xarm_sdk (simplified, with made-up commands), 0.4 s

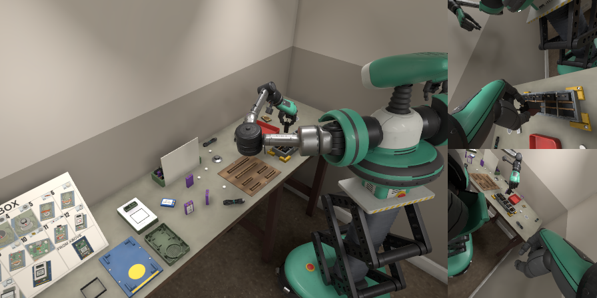R 211 -330 322, 1 0 -100, 71 71 0, 3, tips 15 34 124, 16 60 125, 6 43 74, -10 40 66, -22 39 60. L 442 195 149, 24 -14 -96, 42 91 -2, 6, tips 16 -32 124, 16 -62 125, 6 -45 62, -10 -43 56, -22 -42 51. Base. Camera -658 815 964, 76 -21 -62, -27 -96 0
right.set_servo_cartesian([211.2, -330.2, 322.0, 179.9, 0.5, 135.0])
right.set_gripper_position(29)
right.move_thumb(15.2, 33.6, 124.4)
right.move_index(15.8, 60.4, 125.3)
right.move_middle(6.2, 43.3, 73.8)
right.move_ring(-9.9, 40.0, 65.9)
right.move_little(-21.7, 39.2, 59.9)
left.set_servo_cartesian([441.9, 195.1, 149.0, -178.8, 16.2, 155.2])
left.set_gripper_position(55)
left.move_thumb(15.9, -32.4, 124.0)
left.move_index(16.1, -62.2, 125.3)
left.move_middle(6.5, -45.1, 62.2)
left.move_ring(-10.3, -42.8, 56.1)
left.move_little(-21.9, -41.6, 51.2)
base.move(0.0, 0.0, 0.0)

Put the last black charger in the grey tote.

right.set_servo_cartesian([211.2, -330.6, 321.8, 179.9, 0.4, 135.0])
right.set_gripper_position(28)
right.move_thumb(15.0, 34.2, 124.5)
right.move_index(15.7, 60.4, 125.3)
right.move_middle(6.6, 43.0, 73.7)
right.move_ring(-10.0, 39.9, 66.1)
right.move_little(-21.5, 39.3, 60.0)
left.set_servo_cartesian([462.7, 94.0, 137.6, -179.1, 16.2, 127.9])
left.set_gripper_position(0)
left.move_thumb(18.1, -49.4, 118.1)
left.move_index(18.5, -45.1, 119.3)
left.move_middle(6.5, -45.1, 62.1)
left.move_ring(-10.6, -42.4, 55.6)
left.move_little(-21.5, -41.6, 51.1)
base.move(0.0, -0.1, 0.0)
